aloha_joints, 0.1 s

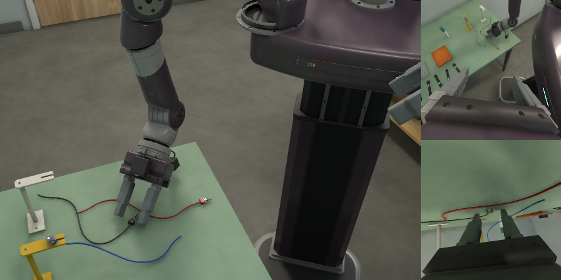R joints 61 53 74 65 -48 -61 -10, 344 -400 923, 80 -10 -59, 13 99 0, 44. L joints 1 -7 26 140 74 45 13, 274 41 1248, 9 -67 -73, -97 10 -21, 94. Torso joints 931. Camera 864 -91 1638, -72 -20 -66, -26 97 0
[0.020, -0.124, 0.445, 2.451, 1.291, 0.782, 0.227, 1.00, 1.060, 0.920, 1.285, 1.132, -0.837, -1.060, -0.176, 0.47, 0.931]

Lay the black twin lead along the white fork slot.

[0.020, -0.123, 0.446, 2.451, 1.291, 0.782, 0.226, 1.00, 1.059, 0.943, 1.281, 1.114, -0.836, -1.065, -0.177, 0.28, 0.931]
